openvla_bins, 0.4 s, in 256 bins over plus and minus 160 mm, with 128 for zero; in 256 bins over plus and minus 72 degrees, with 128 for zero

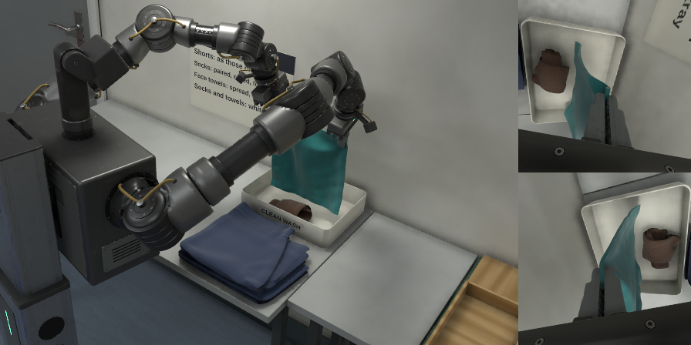R 230 -85 1669, 3 59 80, -58 67 -47, 3. L 57 -169 1764, 26 70 66, 58 -66 47, 3. Base. Camera 1847, 5 -84 -54

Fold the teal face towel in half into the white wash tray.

130 129 129 128 128 128 0 130 129 129 128 128 127 0 128 128 128
